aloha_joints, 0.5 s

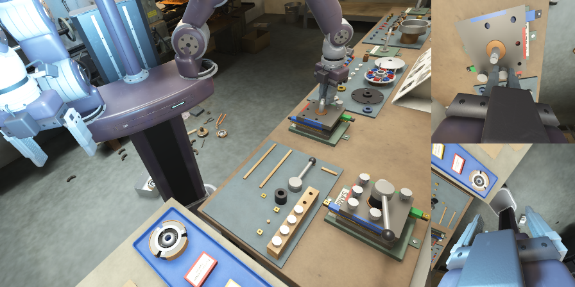R joints 4 -13 22 115 0 56 16, 329 -207 330, 0 0 -100, -34 -94 0, 94. L joints 58 36 27 85 -1 32 -148, 281 552 103, -1 0 -100, -100 0 1, 21. Torso joints 796. Base. Camera 790 -48 613, -71 23 -67, 45 88 -16
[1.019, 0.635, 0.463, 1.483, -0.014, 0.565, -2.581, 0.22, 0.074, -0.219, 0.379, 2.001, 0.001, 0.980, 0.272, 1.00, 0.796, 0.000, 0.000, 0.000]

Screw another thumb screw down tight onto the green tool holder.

[1.020, 0.638, 0.462, 1.480, -0.006, 0.572, -2.903, 0.38, 0.073, -0.219, 0.379, 2.000, 0.001, 0.980, 0.273, 1.00, 0.796, 0.000, 0.000, 0.000]
